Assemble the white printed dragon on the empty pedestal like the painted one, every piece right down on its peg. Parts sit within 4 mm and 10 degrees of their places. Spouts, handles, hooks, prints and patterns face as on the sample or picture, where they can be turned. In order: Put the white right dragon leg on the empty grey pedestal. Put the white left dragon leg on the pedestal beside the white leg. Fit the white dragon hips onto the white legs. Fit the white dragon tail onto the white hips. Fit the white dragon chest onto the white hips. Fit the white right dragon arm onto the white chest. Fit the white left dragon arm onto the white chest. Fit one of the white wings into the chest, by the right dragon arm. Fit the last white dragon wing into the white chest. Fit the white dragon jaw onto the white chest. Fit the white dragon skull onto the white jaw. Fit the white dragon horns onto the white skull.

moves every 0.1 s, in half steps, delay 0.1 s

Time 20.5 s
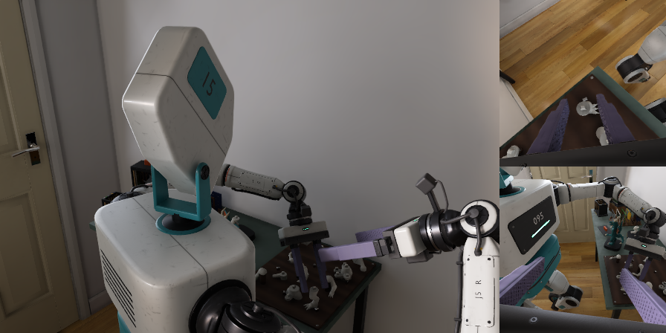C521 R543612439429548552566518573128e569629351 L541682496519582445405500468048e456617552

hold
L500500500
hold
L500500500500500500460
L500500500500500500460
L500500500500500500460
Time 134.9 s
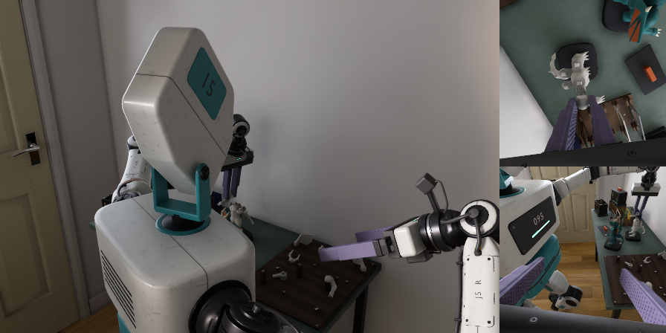C521 R543612439429548552566518573128e569629351 L478660594486598514424498436021e419602554

L501514498
hold
L500500500
L500500500
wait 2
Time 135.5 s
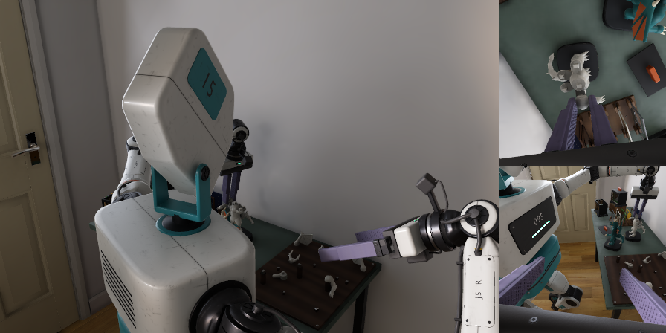C521 R543612439429548552566518573128e570629351 L478663594487598514423498436021e418603555

L502500501
L502504501501500498500
L503506499
L500508500503500499500
L500508500506500496500
L501508498505500491500
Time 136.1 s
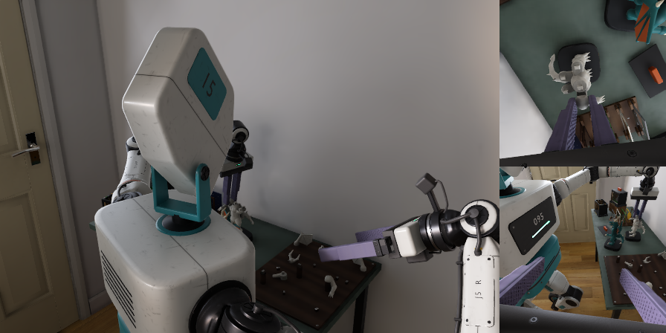C521 R543612439429548552566518573128e569629351 L478664595488598515423500436021e418603555

L501510496493500502500
L501512496484500515500
L503512497496500505500
L501510496511500487500
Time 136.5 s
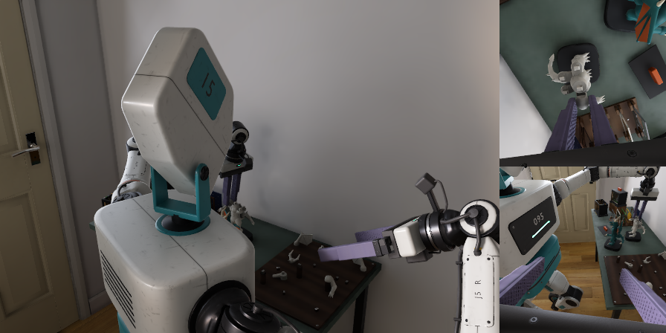C521 R543612439429548552566518573128e569629351 L478665594485598512423496436021e420603555

L497508497501500496500
L498508499487500512500
L502508501496500505500
L500508500510500489500
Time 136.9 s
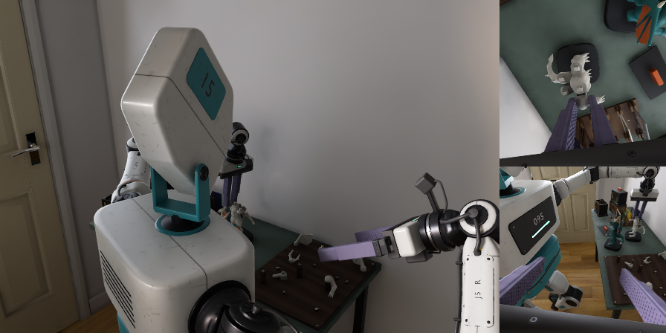C521 R543612439429548552566518573128e569629351 L478666594486598512423497436021e420603555

L497508497501500496500
L498508499487500512500
L500510500496500505500
L498510499510500489500
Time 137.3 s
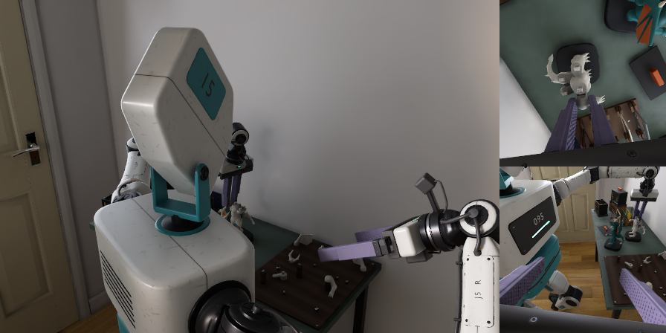C521 R543612439429548552566518573128e569629351 L478666594486598512423496436021e420604555

L496508499501500496500
L497510501487500512500
L499508502496500505500
L498508499510500489500
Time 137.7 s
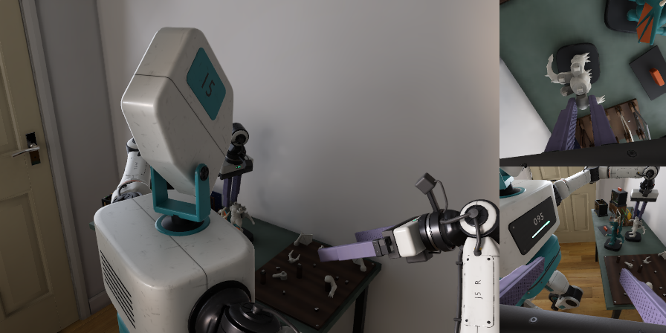C521 R543612439429548552566518573128e569629351 L478667594486598511423496437021e420604555

L496508499503500497500e488496498
L498508499489500513500
L500508500496500505500
L498508499511500487500
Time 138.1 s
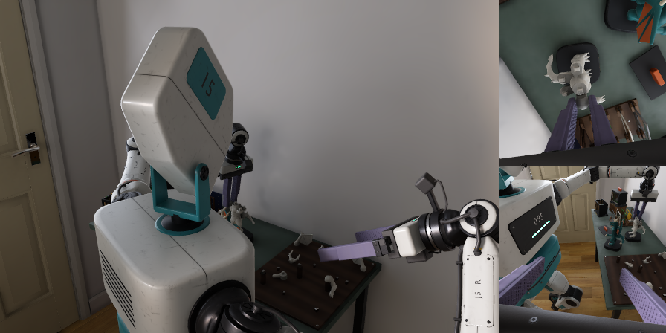C521 R543612439429548552566518573128e569629351 L478667594488598513423499437021e420603555

L496508501508500490500
L499506502496500505500
L499504502
L499500502
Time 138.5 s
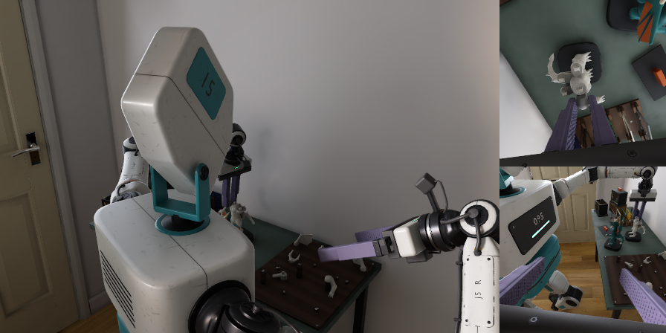C521 R543612439429548552566518573128e569629351 L478667594490598516423503437021e417604554

L497500501
hold
hold
L498500499499498502523
hold
